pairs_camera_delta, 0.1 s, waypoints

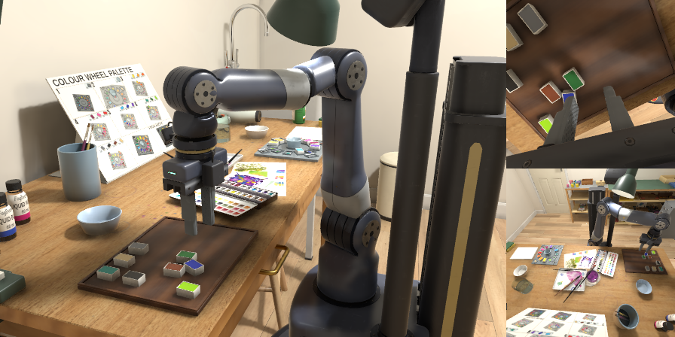R -90 91 755, 1 94 33, 55 -28 79, 35. Base. Camera 402, -1 -95 -32

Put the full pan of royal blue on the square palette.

position x=-1 y=+33 z=-36 rotation rx=-0.4 ry=+8.7 rz=+3.1 | base forward=+0 left=+0 turn_left=+0.0
